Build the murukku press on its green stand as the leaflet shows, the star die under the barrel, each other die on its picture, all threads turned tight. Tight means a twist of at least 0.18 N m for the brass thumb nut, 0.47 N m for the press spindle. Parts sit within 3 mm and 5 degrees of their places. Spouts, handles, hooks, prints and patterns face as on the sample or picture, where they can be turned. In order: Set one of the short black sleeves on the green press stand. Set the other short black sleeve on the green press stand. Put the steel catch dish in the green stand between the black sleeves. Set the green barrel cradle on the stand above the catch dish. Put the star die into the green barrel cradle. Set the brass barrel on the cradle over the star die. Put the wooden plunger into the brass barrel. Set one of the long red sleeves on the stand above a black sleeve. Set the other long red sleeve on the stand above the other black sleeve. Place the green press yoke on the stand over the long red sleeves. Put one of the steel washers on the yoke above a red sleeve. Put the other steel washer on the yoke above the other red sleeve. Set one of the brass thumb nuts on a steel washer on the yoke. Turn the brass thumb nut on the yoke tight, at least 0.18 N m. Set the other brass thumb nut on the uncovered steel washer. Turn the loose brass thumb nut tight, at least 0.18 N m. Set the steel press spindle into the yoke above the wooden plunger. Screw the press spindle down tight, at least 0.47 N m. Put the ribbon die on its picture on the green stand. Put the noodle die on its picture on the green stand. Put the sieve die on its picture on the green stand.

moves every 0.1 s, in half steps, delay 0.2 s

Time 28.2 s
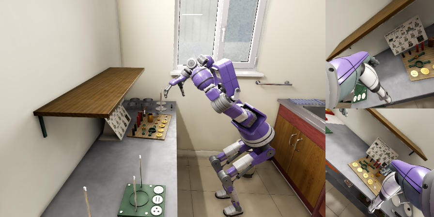C522 R553606633500600500401500487096t515488623i521606624m504606625r487607622e621582693 L519599546500600500599500513096t515512623i521394624m504394625r487393622e585599509

hold
R500496500 L500496500
R502488500e504488499 L502488500e493498505
R502480500e508476499 L502478500e491494509
R502470500e509466497 L502468500e493484509
R502462500e507460497 L502462500e494474511
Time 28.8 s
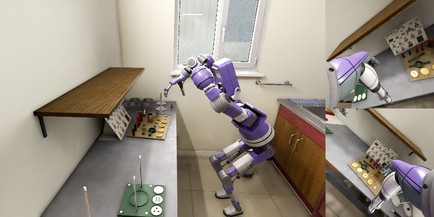C522 R553603633500600500401500487096t515488623i521606624m504606625r487607622e622580692 L520596546500600500599500513096t515512623i521394624m504394625r487393622e584598510

R500454500500500502500e507454495 L500454500e496468516
R500446500e509452493 L500446500500500502500e497460518
R500450500e507454493 L500452500e500462514
R500460500e505458495 L500458500e500464510
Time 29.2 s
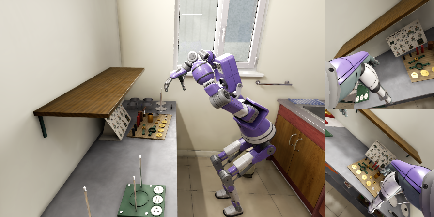C522 R553592633499600500401499487096t515488623i521606624m504606625r487607622e624570691 L520586546499600500599501513096t515512623i521394624m504394625r487393622e583591514

R500462500e505460497 L500462500e500466510
R500462500e505460497 L500462500e501466508
R500460500e503460496 L500460500e500464510
R500462500e503460496 L500462500e501466508
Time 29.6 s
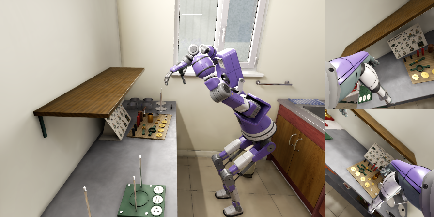C522 R554583633499600500401499487096t515488623i521606624m504606625r487607622e625561690 L520576546499600500599501513096t515512623i521394624m504394625r487393622e583583516

R500460500e505460497 L500460500e502464510
R500460500e505460497 L500460500e502462510
R500462500e504462499 L500464500e501466508
R500464500e504462499 L500464500e501466506
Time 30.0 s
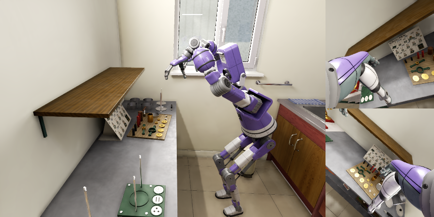C522 R554573633499600500401499487096t515488623i521606624m504606625r487607622e625552689 L520566546499600500599501513096t515512623i521394624m504394625r487393622e584575518

R500460500e504458499 L500458500e503462509
R502458500e505456497 L500458500e503460509
R502458500e507456497 L502458502e503460509
R500460500e505458497 L502458500e505462509
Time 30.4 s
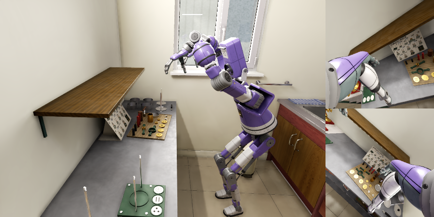C522 R554564633499600500401499487096t515488623i521606624m504606625r487607622e626543689 L520557546499600500599501513096t515512623i521394624m504394625r487393622e584566520

R500460500e505458497 L500460500e505462509
R500462500e506456499 L500462500e505464509
R500458500e507454497 L500460500e504462511
R498460500e507454497 L498460500e506462511
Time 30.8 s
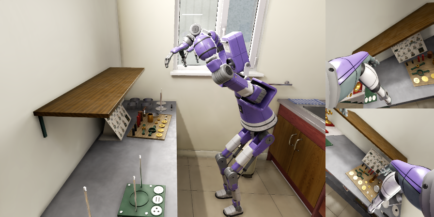C522 R554557633499600500401499487096t515488623i521606624m504606625r487607622e628533688 L520549546499600500599501513096t515512623i521394624m504394625r487393622e585558522

R498468500e504456499 L498468500e505466509
R498474500e506456501 L498474500e505472505
R496484499e504464501 L496486499e501482504
R496496499500500498500e498482500 L494500499500500498500e497498508
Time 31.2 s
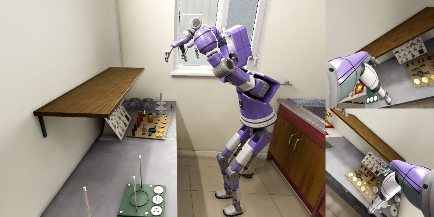C522 R554548633499600500401499487096t515488623i521606624m504606625r487607622e629523688 L520541546499600500599501513096t515512623i521394624m504394625r487393622e586550524

R496502499
hold
L502496500
hold
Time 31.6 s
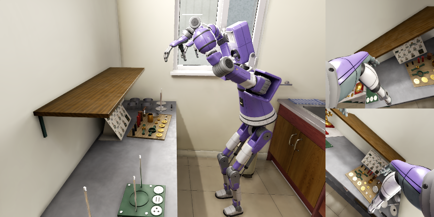C522 R552549632500600500401500487096t515488623i521606624m504606625r487607622e628521687 L519542546500600500599500513096t515512623i521394624m504394625r487393622e586550525

hold
B502500503
B506500510
B511500520
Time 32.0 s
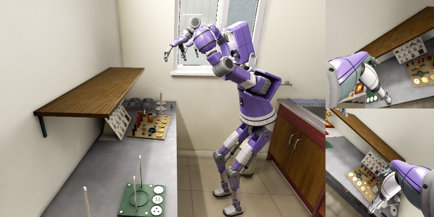C522 R553549632500600500401500487096t515488623i521606624m504606625r487607622e628521687 L519542546500600500599500513096t515512623i521394624m504394625r487393622e586550525

B517501529
R496500499 B522501538
L497500497 B526502546
B530502554
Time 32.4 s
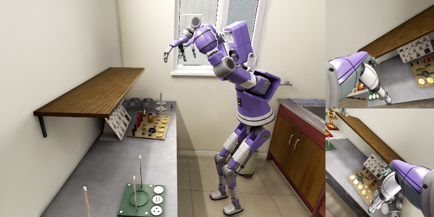C522 R541549620500600500403500477096t515488623i521606624m504606625r487607622e614521683 L517542530500600500597500523096t515512623i521394624m504394625r487393622e585550518

B534502560
B537503566
B540503570
B543504575
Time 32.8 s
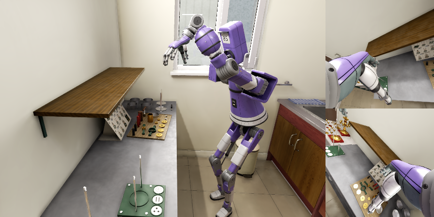C522 R526549597500600500408500462096t515488623i521606624m504606625r487607622e584521670 L517542505500600500592500538096t515512623i521394624m504394625r487393622e586550502

B544504578
B544504578
B545504581
B545504581
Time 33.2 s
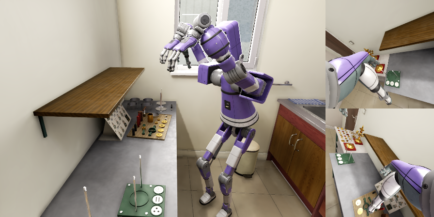C522 R510549560500600500419500441096t515488623i521606624m504606625r487607622e550521645 L523542468500600500581500559096t515512623i521394624m504394625r487393622e591550482

B543504577
B543504575
B541503572
B537503566
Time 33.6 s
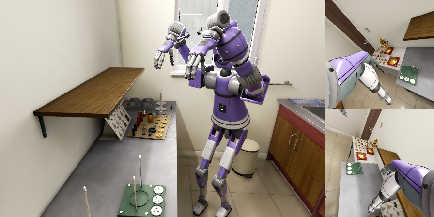C522 R504549515500600500438500422096t515488623i521606624m504606625r487607622e522520611 L541542430500600500562500579096t515512623i521394624m504394625r487393622e602550463

B534503560
B531502555
B526501546
B522501539
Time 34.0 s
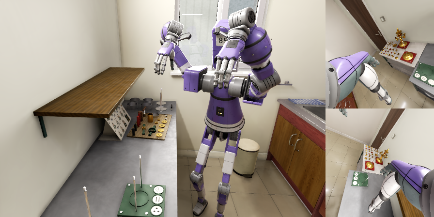C522 R507549485500600500453500412096t515488623i521606624m504606625r487607622e507520582 L558542407500600500547500588096t515512623i521394624m504394625r487393622e612550451

B516501530
B512500522
B507500512
hold
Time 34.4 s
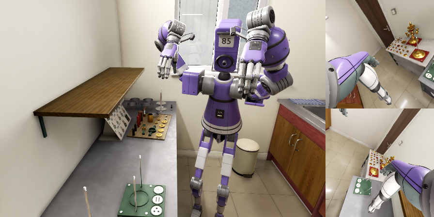C522 R510549472500600500460500408096t515488623i521606624m504606625r487607622e501520565 L567542399500600500540500592096t515512623i521394624m504394625r487393622e619550446

hold
hold
hold
hold
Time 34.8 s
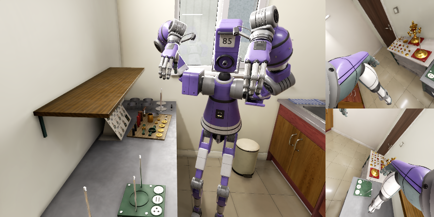C522 R510548471500600500461500408096t515488623i521606624m504606625r487607622e501521564 L568542399500600500539500592096t515512623i521394624m504394625r487393622e619550445

hold
R494500502
R480500508498504501500
R455500518494512502500
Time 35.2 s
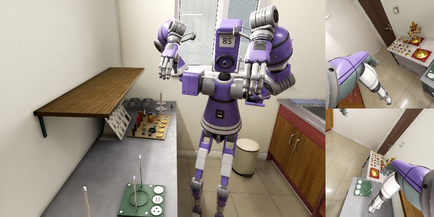C522 R509549471500600500461500408096t515488623i521606624m504606625r487607622e501521564 L568542398500600500539500592096t515512623i521394624m504394625r487393622e619550445

R429504528493518503500
R407510537492520501500
R391520545492524501500
R381534553492528501500
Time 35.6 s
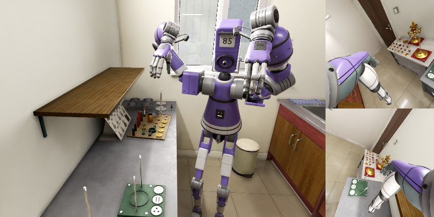C522 R492550478499600494448494415096t515488623i521606624m504606625r487607622e496527571 L568542398500600500539500592096t515512623i521394624m504394625r487393622e619550445

R378552556492528501500
R383570552491526499500e458588547
R395586544493524498500e458598536
R413600525497520499500e455606518
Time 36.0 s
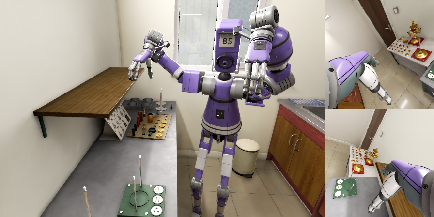C522 R466563489498599487432489427096t515488623i521606624m504606625r487607622e486544582 L568542398500600500539500592096t515512623i521394624m504394625r487393622e619550445

R433612505497514499500e456612498
R457614478e460612479
R484610455499500503500e463608461
R509622434504496500500e466608440
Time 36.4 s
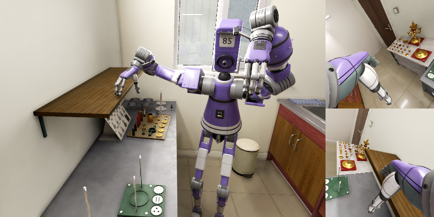C522 R454581489496598483426485434096t515488623i521606624m504606623r487607622e477568583 L568542399500600500539500592096t515512623i521394624m504394625r487393622e619550445

R491504495501500497500t500501500i500498500m502496505r500498500e501498502
R481498507505500491500i503495502m504487506r502492502e508478516
Ri502494502m502488504e498508494
Ri501499500m501495501r500499501
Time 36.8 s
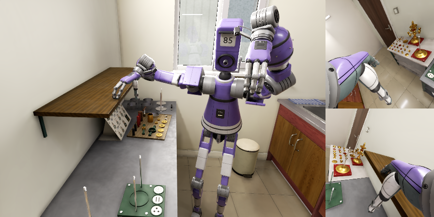C522 R452583484486596477427474437096t515489623i521605624m503608624r487605621e476572582 L567543397500600501539499592096t515512623i521394624m504394625r487393622e619550445

R505510507
Ri500501500m501492502r500501500
Rm500490502
Rm500490502e491522488
